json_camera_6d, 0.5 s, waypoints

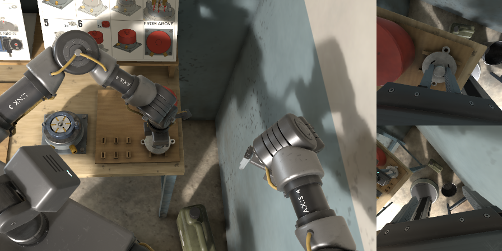R 184 119 932, -11 43 90, 89 44 -11, 110. L -97 46 1280, -10 42 90, 14 90 -40, 28. Camera 1210, 10 -43 -90
{"right": {"position": [0.184, 0.119, 0.932], "rotation": [0.444, -0.788, 0.425, 0.890, 0.444, -0.106], "gripper": 0.110}, "left": {"position": [-0.097, 0.046, 1.280], "rotation": [0.984, -0.089, 0.152, 0.144, 0.905, -0.401], "gripper": 0.028}}

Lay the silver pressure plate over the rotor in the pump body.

{"right": {"position": [0.184, 0.119, 0.932], "rotation": [0.444, -0.788, 0.425, 0.890, 0.444, -0.106], "gripper": 0.110}, "left": {"position": [-0.110, 0.039, 1.266], "rotation": [0.984, -0.089, 0.152, 0.144, 0.904, -0.402], "gripper": 0.000}}
